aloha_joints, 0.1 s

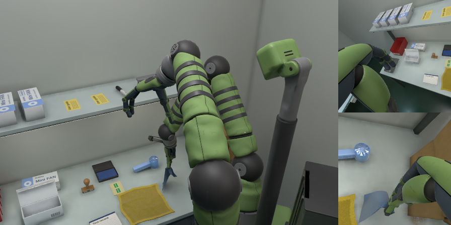R joints 22 25 3 129 -81 45 138, 443 -428 151, -7 20 -98, 4 -98 -20, 0, tips 16 27 147, 16 42 144, 7 36 72. L joints -61 4 4 90 -42 86 60, 362 -13 708, 0 0 -100, -100 0 0, 118, tips 15 27 141, 23 -110 144, 6 -110 144. Torso joints 532. Camera 14 813 1283, 28 -80 -53, -94 -34 1
[-1.059, 0.071, 0.065, 1.565, -0.729, 1.509, 1.055, 1.00, 0.015, 0.027, 0.141, 0.023, -0.110, 0.144, 0.006, -0.110, 0.144, 0.388, 0.433, 0.059, 2.260, -1.415, 0.785, 2.403, 0.00, 0.016, 0.027, 0.147, 0.016, 0.042, 0.144, 0.007, 0.036, 0.072, 0.532]

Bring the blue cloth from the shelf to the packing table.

[-1.060, 0.071, 0.065, 1.565, -0.729, 1.510, 1.055, 1.00, 0.015, 0.027, 0.141, 0.023, -0.110, 0.144, 0.006, -0.110, 0.144, 0.427, 0.505, 0.021, 2.230, -1.488, 0.729, 2.431, 0.00, 0.015, 0.037, 0.147, 0.017, 0.033, 0.139, 0.007, 0.036, 0.068, 0.532]
